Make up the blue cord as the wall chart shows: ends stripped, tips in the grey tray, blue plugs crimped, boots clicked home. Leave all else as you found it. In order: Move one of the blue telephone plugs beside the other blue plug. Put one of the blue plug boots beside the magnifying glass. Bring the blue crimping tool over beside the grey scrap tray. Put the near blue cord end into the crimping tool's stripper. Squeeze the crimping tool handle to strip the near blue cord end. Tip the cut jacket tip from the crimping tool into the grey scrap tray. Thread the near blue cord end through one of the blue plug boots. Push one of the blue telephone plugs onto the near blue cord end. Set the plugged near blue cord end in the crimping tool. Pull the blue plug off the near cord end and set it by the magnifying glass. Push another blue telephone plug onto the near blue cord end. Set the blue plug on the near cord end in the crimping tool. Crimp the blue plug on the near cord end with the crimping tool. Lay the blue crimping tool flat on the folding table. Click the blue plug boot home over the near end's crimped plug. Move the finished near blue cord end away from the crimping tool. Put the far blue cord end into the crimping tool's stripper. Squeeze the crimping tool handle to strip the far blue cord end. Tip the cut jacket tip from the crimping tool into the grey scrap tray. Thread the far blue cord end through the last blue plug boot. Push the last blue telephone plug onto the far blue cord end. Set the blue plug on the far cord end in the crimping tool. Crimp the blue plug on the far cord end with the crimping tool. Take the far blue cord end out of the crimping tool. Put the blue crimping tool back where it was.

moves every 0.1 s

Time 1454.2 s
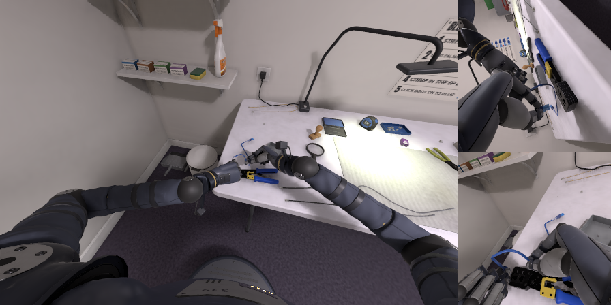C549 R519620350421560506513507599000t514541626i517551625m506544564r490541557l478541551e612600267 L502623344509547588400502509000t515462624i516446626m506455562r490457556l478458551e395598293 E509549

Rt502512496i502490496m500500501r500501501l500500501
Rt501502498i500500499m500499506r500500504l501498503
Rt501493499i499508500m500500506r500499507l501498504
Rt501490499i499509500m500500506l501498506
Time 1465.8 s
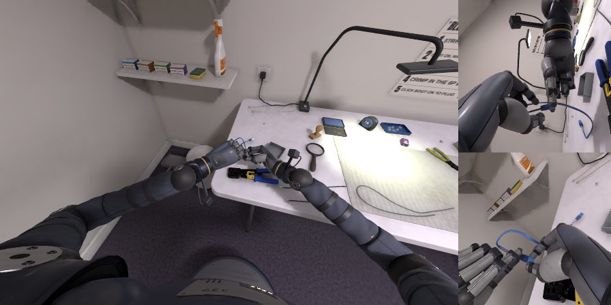C549 R512612351403519513514506599000t514538624i516557625m507545562r490542556l478542551e606610258 L507605350535546582416554506007t515469625i515437626m506457574r490460566l479461560e395605285 E509549

hold
L500499500
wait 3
Lt501494500i501507500
hold
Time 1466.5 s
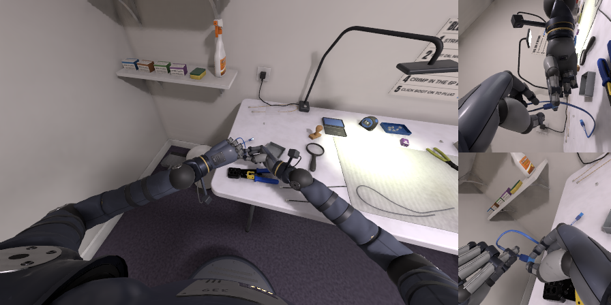C549 R512612351403519513514506599000t514538624i516557625m507545562r490542556l478542551e606610258 L506604350535546582416554506005t515467625i516439626m506457574r490460566l479461560e394604285 E509549

Lt500494500i501508500
Lt500495500i501507499
Lt500495500
Lt500497499
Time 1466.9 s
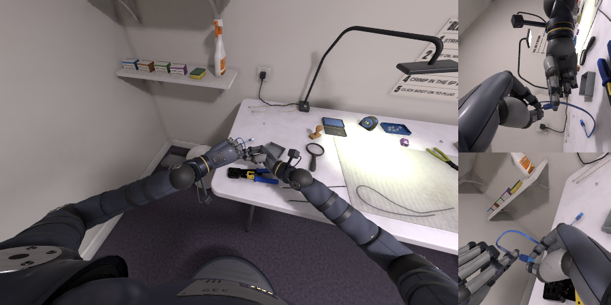C549 R512612351403519513514506599000t514538624i516557625m507545562r490542556l478542551e606610258 L506604350535546582416554506000t515461625i517447626m506457574r490460566l479461560e394604285 E509549

Lt500495498i501507498m500500499l500500499
Lt501491496i502511496m500500497r500500497l500500497
Lt501489496i502514495l501500497
Lt501488496m500500497r500500497
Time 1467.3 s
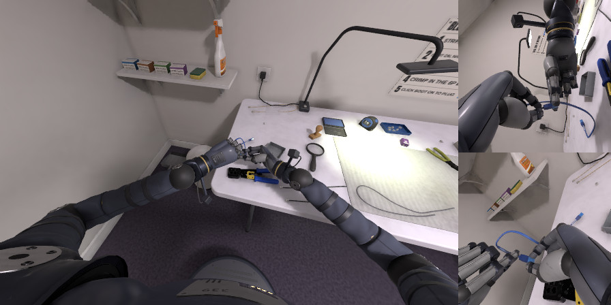C549 R512612351403519513514506599000t514538624i516557625m507545562r490542556l478542551e606610258 L506604350535546582416554506000t515461624i517448626m506457572r490460563l479461557e394604285 E509549

Li502512496m500500497r500500497l501499498
Lm500500497l501500498
Lm500500497r500500497l500500498
Lm500500497r500500497l500500498
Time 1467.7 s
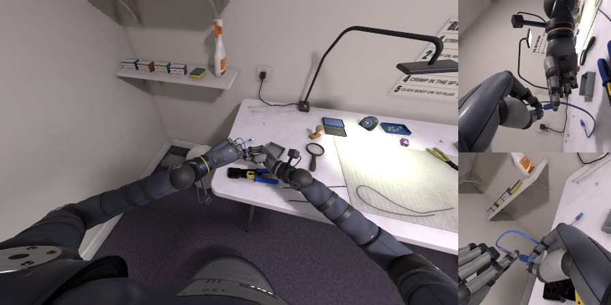C549 R512612351403519513514506599000t514538624i516557625m507545562r490542556l478542551e606610258 L506604350535546582416554506000t515461624i518449626m506456568r490460560l479460555e394604285 E509549

hold
Lm500500497r500499498l500499498
hold
hold
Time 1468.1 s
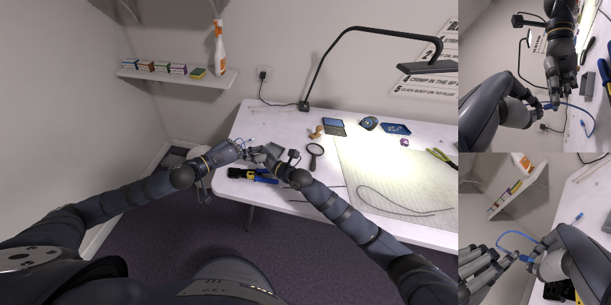C549 R512612351403519513514506599000t514538624i516558625m507545562r490542556l478542551e606610258 L506604350535546582416554506000t515461624i518449626m506456564r490459558l479459552e394604285 E509549

R501500500 Lt502488496m500499499r499499499l500499499
R501501500
R501502500
R502502499 Lm500499499r500499499
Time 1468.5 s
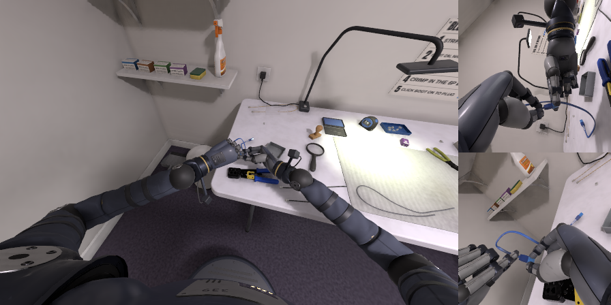C549 R512612351403519513514506599000t514538624i516557625m507545562r490542556l478542551e606610258 L506604350535546582416554505000t516461624i518449626m506456563r490458557l478458551e394604285 E509549

hold
hold
R500501500
hold
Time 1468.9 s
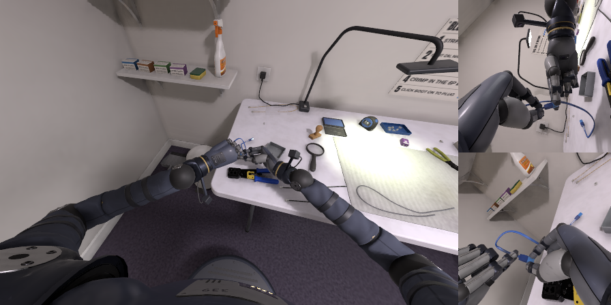C549 R513613350403519513514506599000t515538624i516557625m507545562r490542556l478542551e606610258 L506604350535546582416554506000t517461625i518449626m506455562r490458556l478458551e394604285 E509549

hold
hold
R501501500
hold
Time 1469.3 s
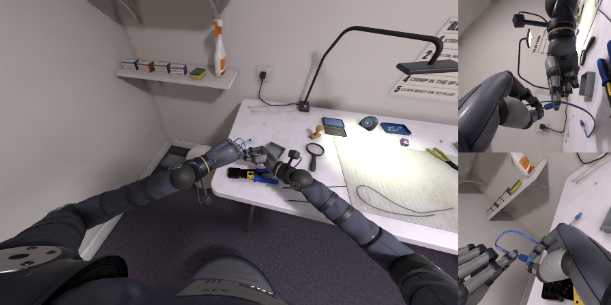C549 R513613350403519513514506599000t515538624i516557625m507545562r490542556l478542551e606610258 L506604350535546582416554505000t517461625i518449626m506455562r490458556l478458551e394604285 E509549

R501502500
R502502499
hold
hold
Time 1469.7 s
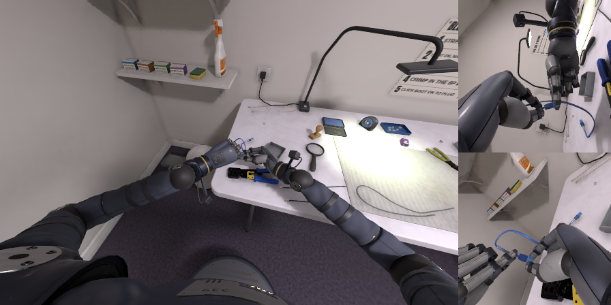C549 R513613350403519513514506599000t516538624i516557625m507545562r490542556l478542551e607610258 L506604350535546582416554506000t517461625i518449626m506455562r490458556l478458551e394604285 E509549

hold
R499498501
R498496501
R498496500
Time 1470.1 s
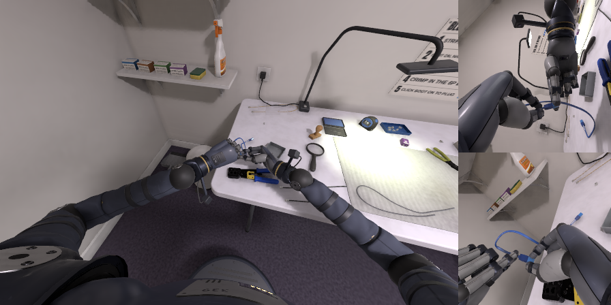C549 R513612351403519513514506599000t515538624i516557625m507545562r490542556l478542551e606610258 L506604350535546582416554506000t516461625i518449626m506455562r490458556l478458551e394604285 E509549

hold
R500499500
hold
hold
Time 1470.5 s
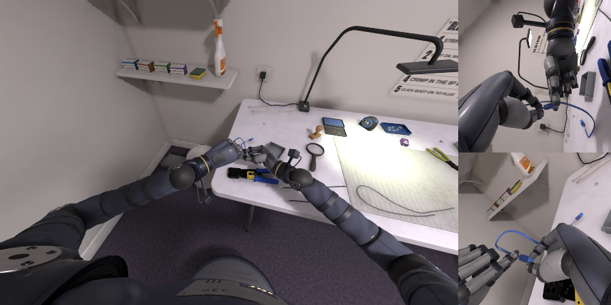C549 R512612351403519513514506599000t514538624i516557625m507545562r490542556l478542551e606610258 L506604350535546582416554506000t516461625i518449626m506455562r490458556l478458551e394604285 E509549

hold
hold
R499499500
Li500510496
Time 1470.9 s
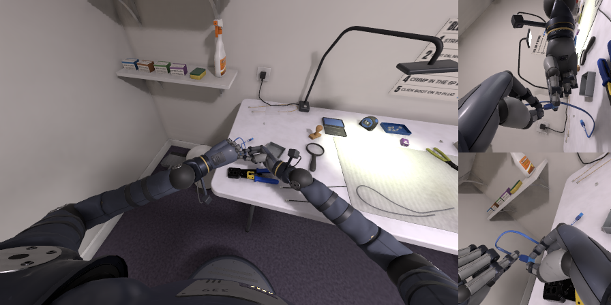C549 R512612351403519513514506599000t514538624i516557625m507545562r490542556l478542551e606610259 L506604350535546582416554506000t516461624i518449626m506455562r490458556l478458551e394604285 E509549

hold
hold
hold
Rt502512496i502489496m500499501r500501500l500500501
Rt502503498i501497498m500498504r500499502
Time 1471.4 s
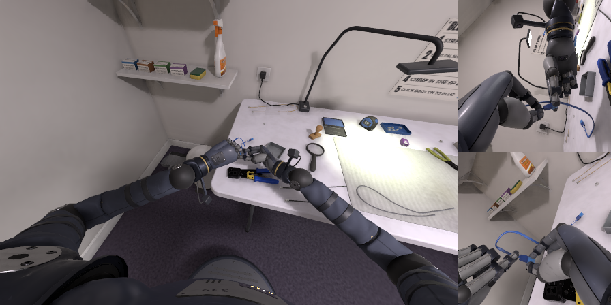C549 R512612351403519513514506599000t514538624i516558625m507545563r490542556l478542551e606611259 L506604350535546582416554506000t516462625i517450625m506455562r490458556l478458551e394604285 E509549

Rt501493500i499506500m500500506r500499505l501498504
Rt501489500i499508500m500499506r500498509l501497507
Rt501489500i499508500m500500504 Lt502487495i501508497
Rt500494500
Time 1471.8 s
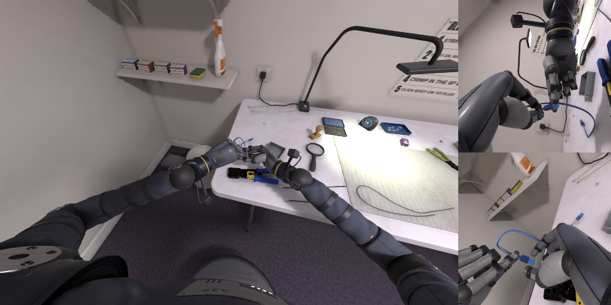C549 R512612351403519513514506599010t515528624i515565625m507544570r490540565l479539558e606611259 L506604350535546582416554505000t515462625i517450625m506455562r490458556l478458551e394604285 E509549

Rt500499500i500501500m500500502l500500502
Rm500500502
Rm500500502
Rm499500502
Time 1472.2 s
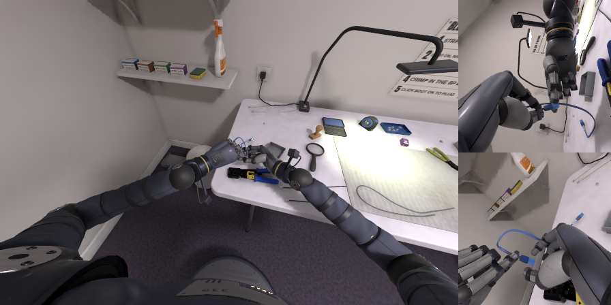C549 R512612351403519513514506599012t515527624i515566625m507544572r490540566l478539560e606611259 L506604350535546582416554506000t516462624i517450625m506455562r490458556l478458551e394604285 E509549

Rm499500502
Rm500500502
hold
R503499499
R509498499
R516497498
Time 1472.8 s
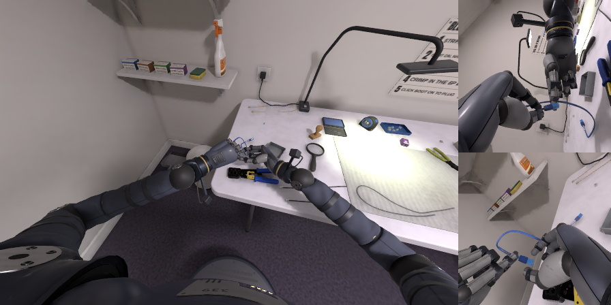C549 R514611350403519513514506599012t515527624i515566625m507543574r490540566l478539560e607609258 L506604350535546582416554506000t516462624i517450625m506455562r490458556l478458551e394604285 E509549

R521496497
R520494497500500496500 L501500501499501501500
R514494498499499489500 L501501503497502502500t503486495i501507497
R509494498498498484500 L500502506494503504500
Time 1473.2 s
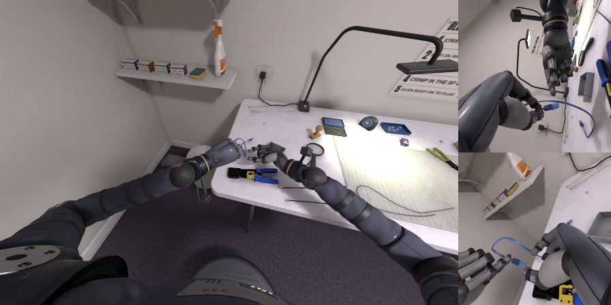C549 R522610349404526512514506599012t515527624i515566625m507543574r490540566l478539560e614603257 L506604351535548580415553506000t516462624i517450625m506455562r490458556l478458551e394602288 E509549

R507494498498498482500 L500504508492505507500
R507495498499499481500 L501505509490507508500
R508496498499499481500 L502505510488508509500
R507496497498499482500 L502506512487508510500
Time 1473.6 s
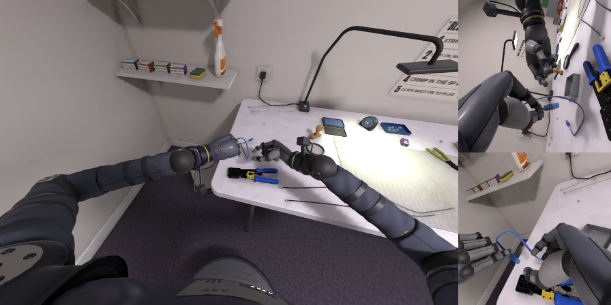C549 R526609348415552510514504599012t515527624i515566625m507543574r490540566l478539560e617598261 L507607354536563569410544507000t516462624i517450625m506455562r490458556l478458551e392585300 E509549

R507496496498499482500 L502507513487508511500
R505498496499499483500e503485513 L501507512487508510500
R504499496499499485500 L501506510488507509500
R504499497499499487500e500494508 L502506508490506508500e523434525
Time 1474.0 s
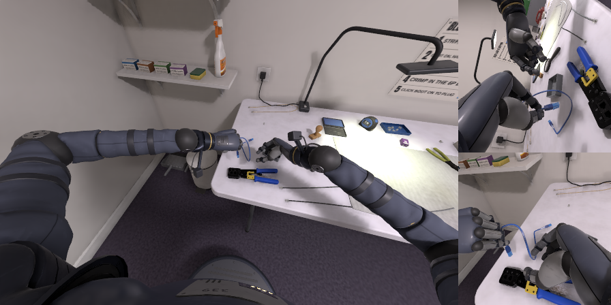C549 R529609346430571507514503599012t515527624i515566625m507543574r490540566l478539560e618592266 L508611358532579552406532511000t516462624i517450625m506455562r490458556l478458551e396561313 E509549

R503499497499499489500e499494509 L507507502491506506500e535428524
R502499498499499492500 L505505502493504505500e545423519
R502500498499499494500 L497502508496501505500e544434510
R501500498500499494500 L494501511497500504500e534455504
